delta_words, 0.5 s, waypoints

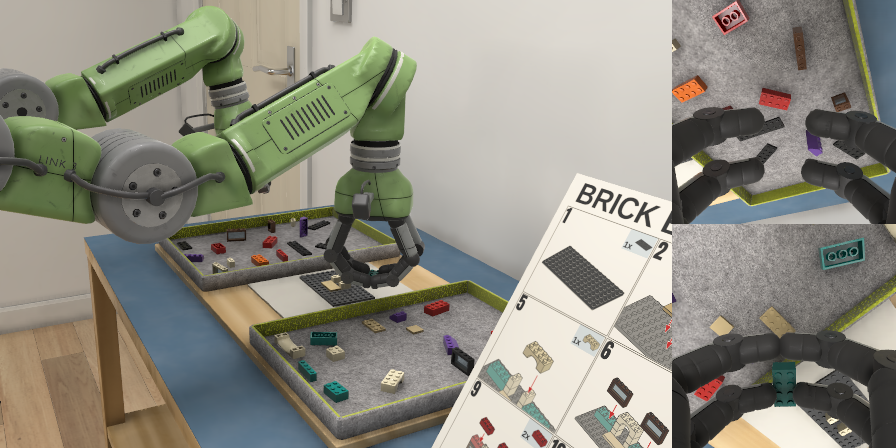R 49 353 859, 0 100 0, -98 0 20, 0, tips 18 -8 130, 18 5 130, -18 13 131, -18 -13 131. L -125 323 1163, 24 97 1, -2 0 100, 24, tips 18 20 131, 18 -20 131, -18 -20 131, -18 20 131. Base. Camera 425, 0 31 95, 100 -1 0

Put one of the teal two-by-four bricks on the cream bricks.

R left 11 down 32 away 65 ccw 35t500501499i500496498m500496498r500504498 L right 0 close 1t500501500i500500500m500500500r500500500 B500500500
